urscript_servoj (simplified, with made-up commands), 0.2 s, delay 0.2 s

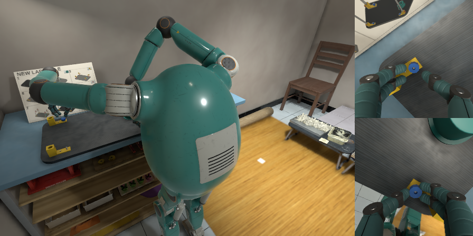R joints 143 8 -117 105 127 -41 153, 280 94 891, 0 -7 -100, 56 -83 6, 16, tips 0 -16 146, 12 18 146, -12 18 147. L joints 82 66 -68 59 -93 87 -120, 582 450 914, 1 8 -100, -65 -75 -7, 27, tips 0 23 145, 12 -21 147, -12 -21 147. Torso joints 465. Base. Camera -548 377 1466, 72 -44 -54, -53 -85 -1
right: servoj([2.4939, 0.1362, -2.0336, 1.8412, 2.2093, -0.7191, 2.6686])
right: rq_move(222)
right: set_thumb([0.000, -0.016, 0.146])
right: set_index([0.012, 0.018, 0.146])
right: set_middle([-0.012, 0.018, 0.147])
left: servoj([1.4388, 1.1437, -1.1827, 1.0212, -1.6248, 1.5104, -2.0882])
left: rq_move(201)
left: set_thumb([0.000, 0.023, 0.145])
left: set_index([0.012, -0.021, 0.147])
left: set_middle([-0.012, -0.021, 0.147])
set_torso([0.465])
set_base([0.000, 0.000, 0.0000])

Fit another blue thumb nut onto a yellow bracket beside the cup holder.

right: servoj([2.4053, 0.2079, -1.9418, 1.8605, 2.0716, -0.8255, 2.1098])
right: rq_move(197)
right: set_thumb([0.000, -0.024, 0.145])
right: set_index([0.012, 0.021, 0.146])
right: set_middle([-0.012, 0.023, 0.147])
left: servoj([1.4402, 1.1475, -1.1817, 1.0262, -1.6243, 1.5111, -2.0864])
left: rq_move(200)
set_base([0.000, 0.000, -0.0001])
